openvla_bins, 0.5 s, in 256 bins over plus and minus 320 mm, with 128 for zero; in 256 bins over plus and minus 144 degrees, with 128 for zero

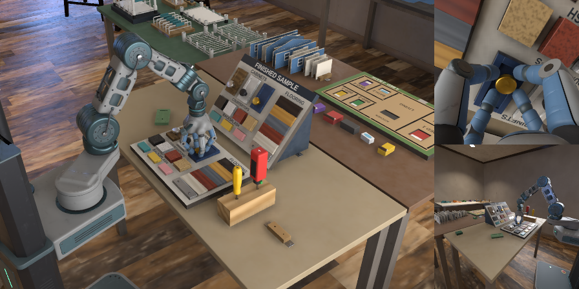R -70 16 1848, 1 81 58, -29 -55 78, 34, tips 0 -27 157, 27 0 158, 0 27 157, -27 0 158. Base. Camera 1137, -1 -82 -58

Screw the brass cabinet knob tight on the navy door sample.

128 128 128 127 81 95 54 128 128 128 128 128 128 128 128 128 128 128 128 128 128 128
